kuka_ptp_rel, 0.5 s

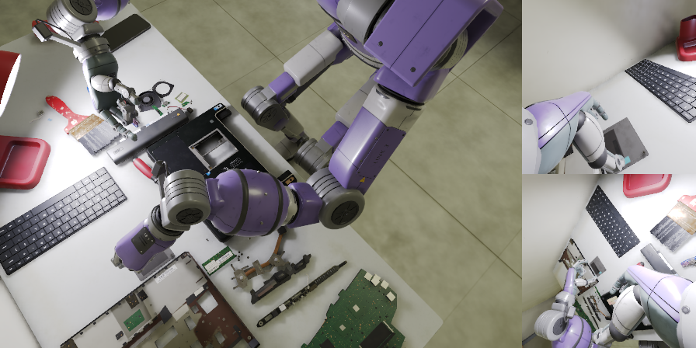R joints 82 58 -39 108 110 -62 97, 536 -100 196, -17 99 1, 38 7 -92, 49, tips 15 3 124, 15 90 125, 7 44 74, -10 40 66. L joints 77 13 -29 94 15 -81 32, 659 71 43, -3 -12 -99, -100 2 2, 47, tips 15 -5 123, 15 -89 123, 7 -43 74, -10 -40 66. Torso joints 100. Base. Camera 655 340 788, -35 -30 -89, -76 65 8

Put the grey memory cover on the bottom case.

R: PTP_REL {A1 0.77, A2 2.28, A3 -0.15, A4 1.60, A5 -0.68, A6 2.23, A7 11.91}
R: GRIP(48.9)
L: PTP_REL {A1 -1.01, A2 0.02, A3 -0.58, A4 -1.71, A5 -0.54, A6 2.70, A7 0.11}
L: GRIP(46.5)
